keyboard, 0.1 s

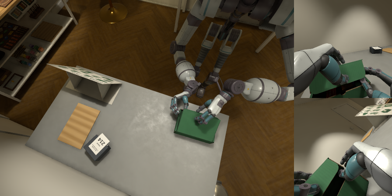R 176 946 282, -3 -11 -99, -98 -21 6, 20, tips 21 36 153, 29 76 154, 6 76 154. L 272 888 246, -59 79 -18, 29 41 87, 49, tips 22 -23 153, 30 -92 154, 6 -93 154. Base. Camera 1893, -4 93 38, 100 5 0

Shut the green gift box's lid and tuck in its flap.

R> a5 r1 w5 i1 q2 thumb -1 1 1 L> x16
